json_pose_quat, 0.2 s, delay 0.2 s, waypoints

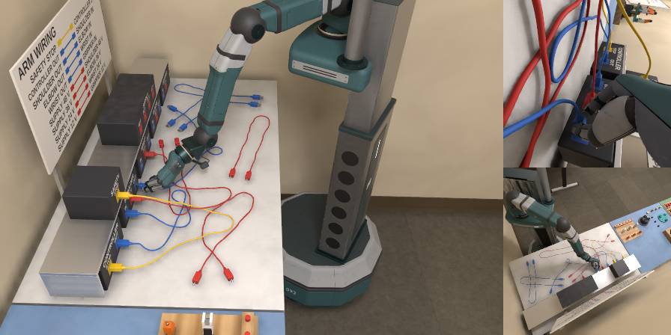R 385 620 833, 76 33 -55, -35 93 7, 2, tips 17 35 124, 16 59 125, 7 45 62. Base. Camera -398 1349 1814, 37 -65 -66, -86 -50 1
{"arm": {"position": [0.385, 0.620, 0.833], "rotation": [0.458, -0.141, 0.870, 0.116], "gripper": 0.002, "thumb": [0.017, 0.035, 0.124], "index": [0.016, 0.059, 0.125], "middle": [0.007, 0.045, 0.062]}, "base": [0.000, 0.000, 0.000]}

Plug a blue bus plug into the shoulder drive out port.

{"arm": {"position": [0.389, 0.621, 0.836], "rotation": [0.456, -0.144, 0.870, 0.120], "gripper": 0.000, "thumb": [0.019, 0.064, 0.111], "index": [0.022, 0.028, 0.109]}, "base": [0.000, 0.000, -0.001]}
